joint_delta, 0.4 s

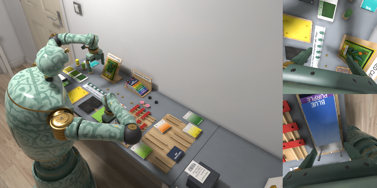R joints 101 40 -99 133 -130 102 -49, 376 -137 24, -1 -1 -100, -94 -35 1, 88. L joints 114 65 -85 118 143 -125 28, 456 302 159, 0 1 -100, 94 34 1, 110. Torso joints 209. Base. Camera 86 -1009 1096, 36 65 -67, 87 -49 0

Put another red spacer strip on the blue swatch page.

R508501506503509505498499 B500500500
